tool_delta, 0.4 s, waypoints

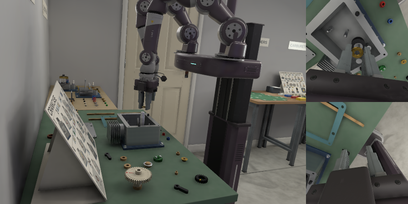R 8 295 1331, 1 100 0, 50 0 86, 40. L -17 270 1053, 1 100 -1, 89 -1 -46, 25. Base. Camera 426, 2 23 97, 100 -8 0

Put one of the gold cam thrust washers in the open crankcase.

R500500500 L510466542501500489494 B500500500
